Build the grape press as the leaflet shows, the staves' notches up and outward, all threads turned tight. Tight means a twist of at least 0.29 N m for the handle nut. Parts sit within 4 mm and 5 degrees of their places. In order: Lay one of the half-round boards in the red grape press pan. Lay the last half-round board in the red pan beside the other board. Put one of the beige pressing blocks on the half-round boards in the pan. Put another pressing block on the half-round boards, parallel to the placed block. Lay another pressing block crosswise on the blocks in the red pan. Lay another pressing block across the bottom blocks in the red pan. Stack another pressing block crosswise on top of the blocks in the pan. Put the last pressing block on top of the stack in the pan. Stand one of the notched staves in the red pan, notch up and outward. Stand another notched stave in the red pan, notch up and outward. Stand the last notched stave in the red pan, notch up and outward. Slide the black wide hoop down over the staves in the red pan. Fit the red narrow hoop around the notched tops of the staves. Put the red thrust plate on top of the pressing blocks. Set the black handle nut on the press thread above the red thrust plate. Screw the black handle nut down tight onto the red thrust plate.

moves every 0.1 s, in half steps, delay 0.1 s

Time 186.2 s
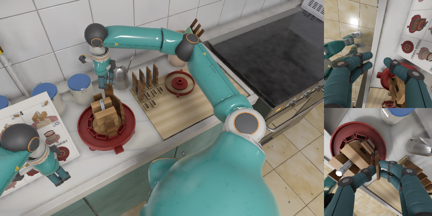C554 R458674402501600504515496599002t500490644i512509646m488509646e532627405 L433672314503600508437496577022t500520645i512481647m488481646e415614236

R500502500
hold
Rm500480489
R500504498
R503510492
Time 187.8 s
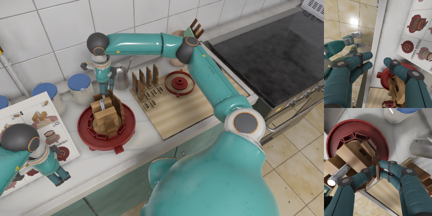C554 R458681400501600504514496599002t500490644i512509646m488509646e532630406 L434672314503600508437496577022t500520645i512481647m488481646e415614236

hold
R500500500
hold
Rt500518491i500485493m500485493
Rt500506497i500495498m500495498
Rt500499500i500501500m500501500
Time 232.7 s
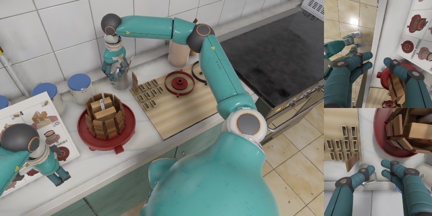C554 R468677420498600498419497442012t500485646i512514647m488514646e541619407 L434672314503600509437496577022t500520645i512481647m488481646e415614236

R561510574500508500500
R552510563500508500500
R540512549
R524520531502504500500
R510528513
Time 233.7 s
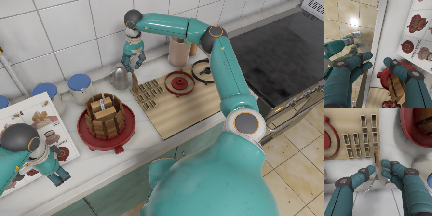C554 R483685437498600498414497448012t500485646i512514647m488514646e554623411 L434672314503600508437496577022t500520645i512481647m488481646e415614236

R498532500500498502500
R500538500i500502500
R500534500500498500500
R500530498
R498524498
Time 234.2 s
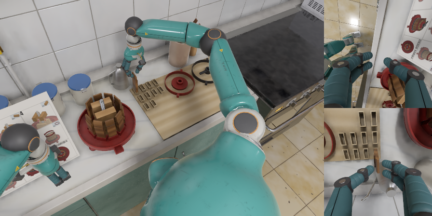C554 R483693437497600498415497447016t500483646i512516647m488516646e554626412 L434672314503600508437496577022t500520645i512481647m488481646e415614236

R498514500
hold
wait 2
Rt500505500i500495500m500495500
hold
Rt500505500i500495500
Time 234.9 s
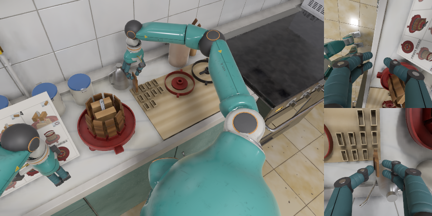C554 R482695437497600498415497447015t500484646i512515647m488516646e553627412 L434672314503600508437496577022t500520645i512481647m488481646e415614236

Rt500505500i500494500m500495500
Rt500505500i500494500m500495500
Rt500501500i500499500m500499500
Rt500510495i500492496m500493497
Rt500520489i500485492m500486493
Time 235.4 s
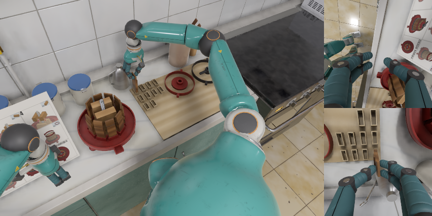C554 R482695437497600498415497447005t500488646i512510648m488511647e553627412 L434672314503600509437496577022t500520645i512481647m488481646e415614236

Rt500526484i500480489m500480490
Rt500525485m500481490
R500488500i500480490m500480490
R500470500
R498450498500496502500
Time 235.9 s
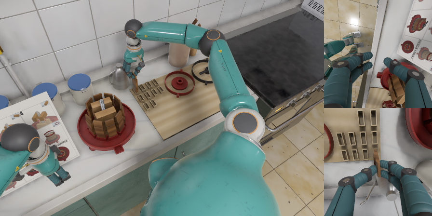C554 R482693437497600498415497447002t500491645i512509646m488510646e553627412 L434672314503600508437496577022t500520645i512481647m488481646e415614236

R495436493500490500500
R488430482500476500500e491466491
R476432467502458500500
R467436456502442498500
R462436449502434498500
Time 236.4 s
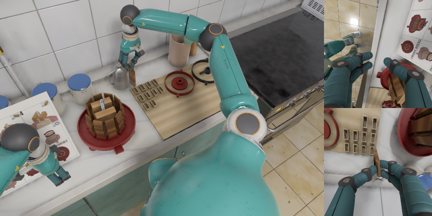C554 R479676432497600498430497429002t500491645i512509646m488510646e552620410 L434672314503600508437496577022t500520645i512481647m488481646e415613236

R460432449502432500500
R460432449502430500500
R462434449502430500500
R462434449502432500500
R460438449502432498500
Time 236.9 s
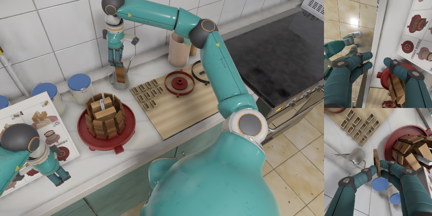C554 R468658419499600498487498401002t500491645i512509646m488510646e542613406 L434672314503600508437496577022t500520645i512481647m488481646e415613236

R460444449502430498500
R460454449502430500500
R460464451500432500500
R462478451500432500500
R462488449500430500500
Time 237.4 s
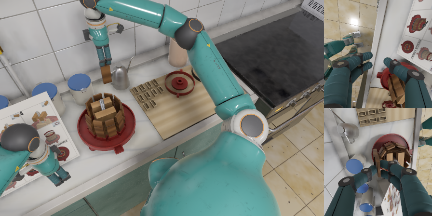C554 R457646405501600499549498413002t500491645i512509646m488510646e529608398 L434672314503600508437496577022t500520645i512481647m488481646e415613236

R462496449502432500500
R460498449500432498500
R460498449500430498500
R460500451500430500500
R462504451500432500500
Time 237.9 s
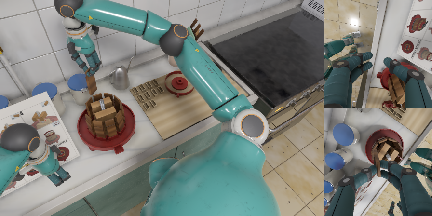C554 R448644392503600499589497454002t500491645i512509646m488510646e518607389 L434672314503600508437496577022t500520645i512481647m488481646e415613236

R464508451500434500500
R467524456500442500500
R472548464498452500500
R481576477498466500500
R491594491500484500500
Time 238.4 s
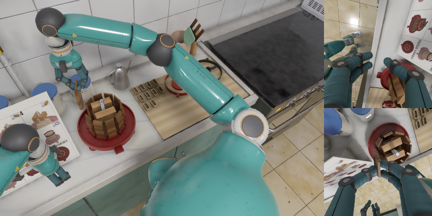C554 R438650380504600500600496509002t500491645i512509646m488510646e509611382 L434672314503600508437496577022t500520645i512481647m488481646e415613236

R496594498
R500578500
R500560500
R500546500
R500528500
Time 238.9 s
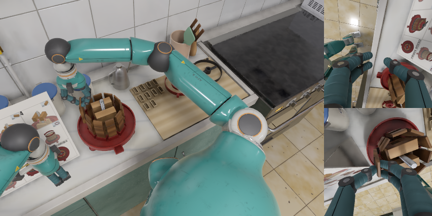C554 R437672379504600501599496516002t500491645i512509646m488510646e509622387 L434672314503600509437496577022t500520645i512481647m488481646e415613236

R500512500
hold
R500500500
hold
R506502501
R516508502
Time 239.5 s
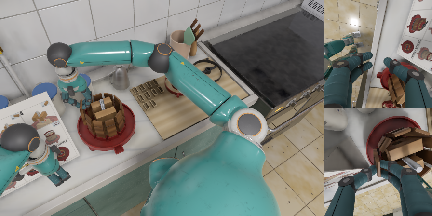C554 R437676379504600501599496516002t500491645i512509646m488510646e509624387 L433672314503600508437496577022t500520645i512481647m488481646e415613236

R520512503
R514514502
R508514501
R502514500
R500510500
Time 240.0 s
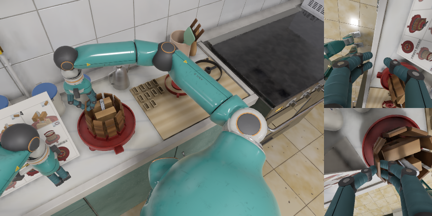C554 R441679379504600501599496516002t500491645i512509646m488510646e512625391 L434672314503600508437496577022t500520645i512481647m488481646e415614236

hold
hold
hold
R494508499501500496500
R490516499501500492500
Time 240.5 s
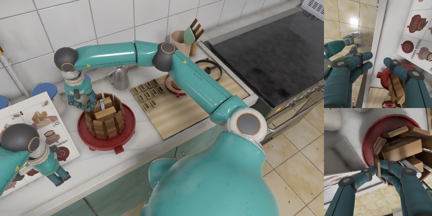C554 R441680379504600501599496516002t500491645i512509646m488510646e512626391 L434672314503600508437496577022t500520645i512481647m488481646e415613236

R488518498501500490500
R490516499501500490500
hold
R498502500
hold
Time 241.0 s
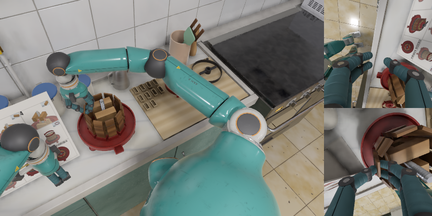C554 R439684379511599501598489516002t500491645i512509646m488510646e507628386 L433672314503600508437496577022t500520645i512481647m488481646e415614236

hold
R500490500
R500480500
R500474500t500524487
R500476500
R500478500
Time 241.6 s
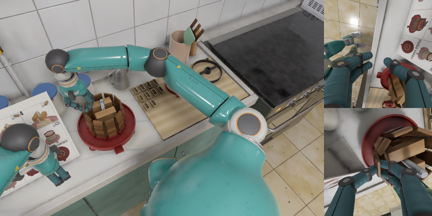C554 R438681379511599501598489516002t500491645i512509646m488510646e507626385 L434672314503600508437496577022t500520645i512481647m488481646e415613236

R502480500
R500486500
hold
R500500500
hold
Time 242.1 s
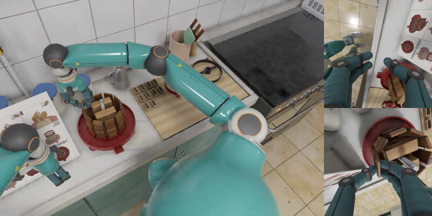C554 R439676379511599501598489516002t500491645i512509646m488510646e507624385 L433672314503600508437496577022t500520645i512481647m488481646e415613236

R500502500
R498506500
R498512500
R498514500
R500512500
R500510500
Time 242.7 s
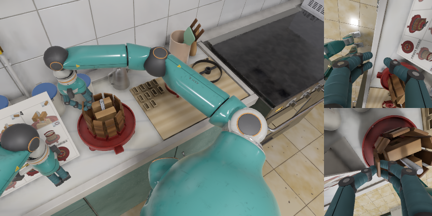C554 R438679379511599501598489516002t500491645i512509646m488510646e506625385 L434672314503600508437496577022t500520645i512481647m488481646e415614236

R500510502
hold
R500502500
hold
hold
R502508500
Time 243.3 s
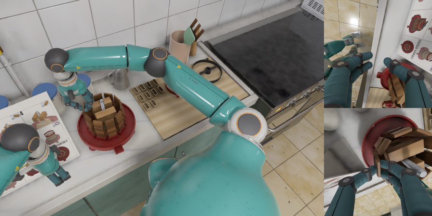C554 R438681379511599501598489516002t500491645i512509646m488510646e506626385 L434672314503600508437496577022t500520645i512481647m488481646e415613236

R502514500
R500518500
R500514498m500479489
R500510498
R502502500502502500500
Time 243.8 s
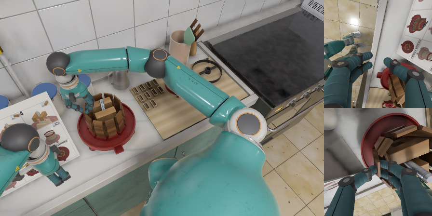C554 R438684379511599501598489516002t500491645i512509646m488510646e507628385 L434672314503600508437496577022t500520645i512481647m488481646e415614236

hold
R500500500500500500500
hold
hold
Rt500518491i500485493m500484492
Rt500506497i500495498m500494498
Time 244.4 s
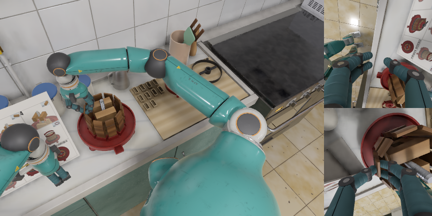C554 R439684379511599502598489515002t500490645i512509646m488510646e507628386 L434672314503600508437496577022t500520645i512481647m488481646e415613236

Rt500499500i500501500m500501500
Rt500498500i500502500m500502500
Rt500497500i500503500m500503500
hold
Rm500502500
Rt500499500i500502500m500501500
R500498500t500499500
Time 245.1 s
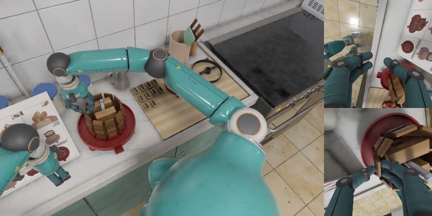C554 R439684379511599502598489515010t500486645i512513647m488513646e507628386 L434672314503600508437496577022t500520645i512481647m488481646e415613236

R500486500t500499500
R500472500
R500468500m500501500
R500474500
R500486500
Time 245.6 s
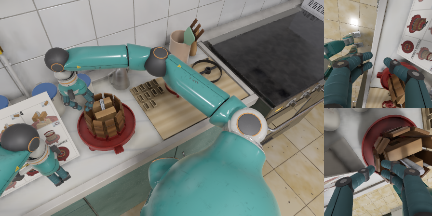C554 R439679379511599502598489515012t500485645i512514647m488514646e507625385 L434672314503600509437496577022t500520645i512481647m488481646e415613236

hold
hold
R500480500t500495500i500504500m500504500
R502458502t500487500i500512500m500512500
R511444505500500502500t500480500i500520500m500520500
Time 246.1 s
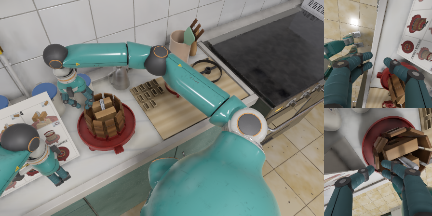C554 R439675379511599502598489515017t500482645i512516647m488516647e507624385 L433672314503600508437496577022t500520645i512481647m488481646e415614236

R527446511t500481500i500520500m500520500
R554458523500502502500
R579476532500504502500e577478564
R594484538500506502500
R600486541500506500500m500501500
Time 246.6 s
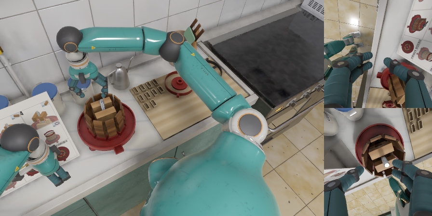C554 R452664385509600502599491513059t500462646i512537647m488537647e517617393 L433672314504600509437496577022t500520645i512481647m488481646e415614236

R602486541500506500500
R602486541500506500500
R602486541500506502500
R602486541500504502500
R602486541500506500500
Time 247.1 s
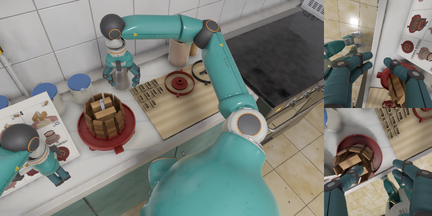C554 R476661394507600501599493508060t500461646i512538647m488538647e545615407 L433672314504600509437496577022t500520645i512481647m488481646e415614236

R602486541500506500500
R602486541500506500500
R600488541500504500500
R602486541500504500500e604490487
R602486541500506502500
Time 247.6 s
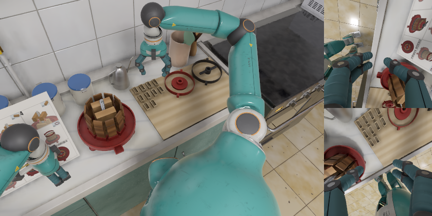C554 R507657407506600501600494503060t500461646i512538647m488538647e574614410 L434672314503600509437496577022t500520645i512481647m488481646e415613236

R602486541500506502500
R600486539500506500500
R602486541500506500500
R599486543500506500500
R596488551500506502500
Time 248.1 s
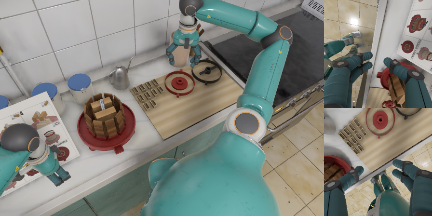C554 R534653417504600500600496497060t500461646i512538647m488538647e601612402 L434672314503600509437496577022t500520645i512481647m488481646e415614236

R591490558502504502500
R584492569502504500500
R574494580500506500500
R563496589500506502500
R554498596502506502500
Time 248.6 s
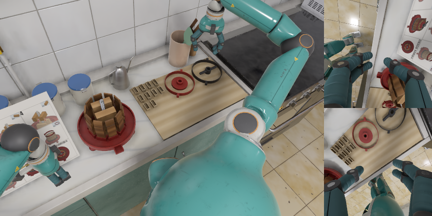C554 R557651435502600500600498492060t500461646i512538647m488538647e614612394 L434672314503600509437496577022t500520645i512481647m488481646e415614236

R550500599502506500500
R548502599500504500500
R548500599500504500500
R548502599502506500500
R541506590e439504533
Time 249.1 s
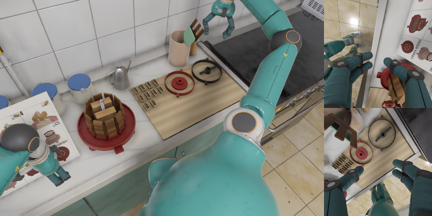C554 R571651462500600499599500488060t500461646i512538647m488538647e608614399 L434672314503600509437496577022t500520645i512481647m488481646e415614236

R535514577502504500500
R522536551
R511566528502502500500
R504590513
R499602504
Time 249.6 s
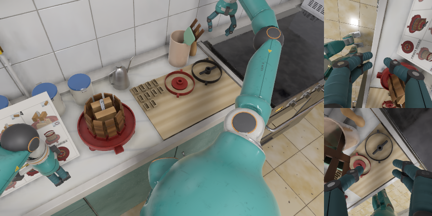C554 R578661476499600500599500485060t500461646i512538647m488538647e597617405 L433673314503600508437496577022t500520645i512481647m488481646e415614236

R496608501
R498610502
R498610500
R498608500
R500604500
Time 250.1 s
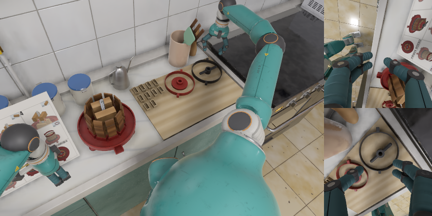C554 R578688476500600500599500485060t500461646i512538647m488538647e601623405 L433672314503600509437496577022t500520645i512481647m488481646e415613236

R500596502
R500572500
R500548500
R500522500
hold
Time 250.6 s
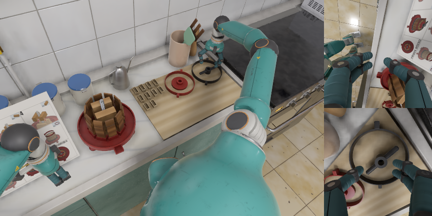C554 R578710476499600500599500485060t500461646i512538647m488538647e600630407 L434672314503600509437496577022t500520645i512481647m488481646e415613236

R498500500
hold
R500500500
hold
Rt500496500i500504500m500504500
Rt500480501i500520501m500520501
Rt500458495i500542495m500543495
Rt500447484i500554485m500554485
Rt500457479i500541483m500541483
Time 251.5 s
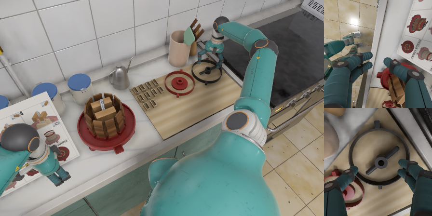C554 R578711476499600500599501485100t500441646i512558648m488558648e599631407 L434672314503600508437496577022t500520645i512481647m488481646e415613236

Ri500525485m500525485
Rt500490492
hold
hold
Rt500501500i500498502m500497502
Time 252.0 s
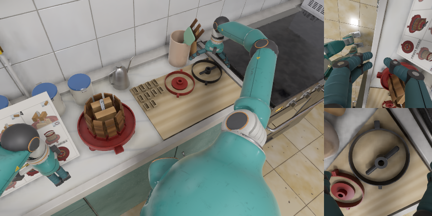C554 R578711476499600500599501485126t500400628i512601629m488601629e599631407 L434672314503600508437496577022t500520645i512481647m488481646e415613236

Rt500502501m500498502
Ri500498501
Rt500502502i500498501m500498502
R500502500t500501501i500500499m500500499
R500512500t500503502i500499501m500500499
R500524498t500500499i500501500m500500499
R501538496t500499499
